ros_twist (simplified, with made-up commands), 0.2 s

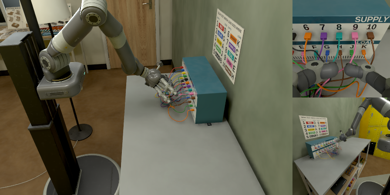R 675 14 188, 84 -4 -55, -8 -100 -4, 8, tips 0 -17 158, 30 123 159, 0 15 160, -30 124 157. Base. Camera 477 -1133 893, 3 83 -55, 100 -7 -5

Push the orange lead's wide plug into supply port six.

twist: {linear: {x: 0.050, y: -0.006, z: -0.085}, angular: {x: 0.02, y: 0.07, z: -0.02}}
gripper: {position: 0.009}
thumb: {thumb_x: 0.000, thumb_y: 0.000, thumb_z: 0.000}
index: {index_x: 0.000, index_y: 0.000, index_z: 0.000}
middle: {middle_x: 0.000, middle_y: 0.000, middle_z: 0.000}
ring: {ring_x: 0.000, ring_y: 0.000, ring_z: 0.000}
cmd_vel: {linear: {x: 0.000, y: 0.000}, angular: {z: 0.00}}
